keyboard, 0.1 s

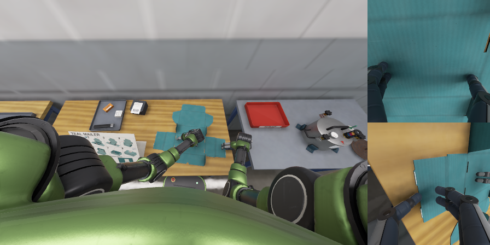R 325 957 274, -49 87 7, -86 -49 11, 26, tips 0 -23 145, 12 21 146, -12 21 146. L 26 973 330, 3 100 7, -96 1 27, 126, tips 0 83 140, 12 -83 140, -12 -81 142. Base. Camera 984, 0 89 46, 100 0 0

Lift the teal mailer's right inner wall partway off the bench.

R> a1 r1 z7 L> thumb 0 -2 1 index 0 1 1 middle 0 1 1
